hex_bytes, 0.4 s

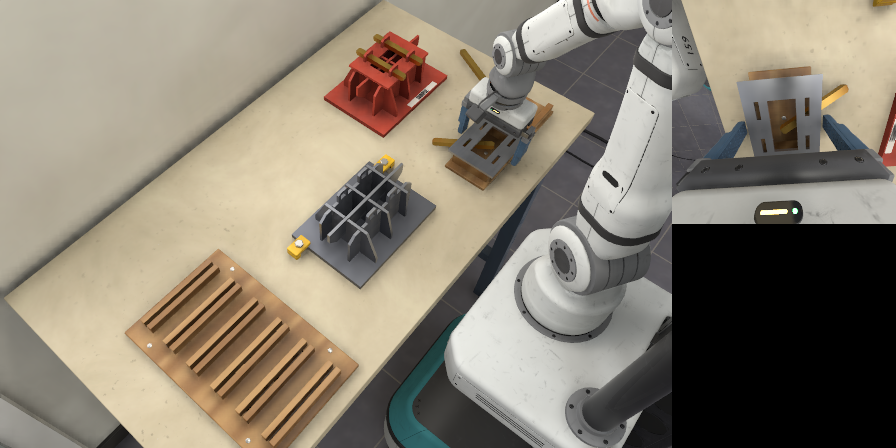R 291 885 743, 0 100 0, -76 0 66, 110. Camera 928, 0 85 53, 100 0 0

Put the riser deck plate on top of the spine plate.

8078098118048058002F4
